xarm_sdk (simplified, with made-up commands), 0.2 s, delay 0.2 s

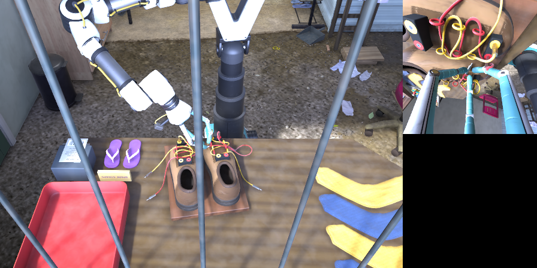R 453 -192 898, 13 49 -86, -97 26 1, 14, tips 0 -13 200, 11 7 199, -12 7 199. Base. Camera 1298 -304 1835, -69 8 -72, 14 99 -2
arm.set_servo_cartesian([452.7, -192.4, 898.0, 179.6, 30.6, -105.2])
arm.set_gripper_position(68)
arm.move_thumb(0.0, -13.4, 199.6)
arm.move_index(11.2, 6.9, 199.1)
arm.move_middle(-11.8, 6.7, 199.3)
base.move(0.0, 0.0, 0.0)

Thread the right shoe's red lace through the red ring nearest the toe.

arm.set_servo_cartesian([453.9, -189.9, 892.5, 179.9, 30.4, -104.9])
arm.set_gripper_position(69)
arm.move_thumb(0.0, -13.5, 198.9)
arm.move_index(11.5, 7.2, 199.2)
arm.move_middle(-12.5, 6.4, 200.1)
base.move(-0.1, 0.0, 0.0)
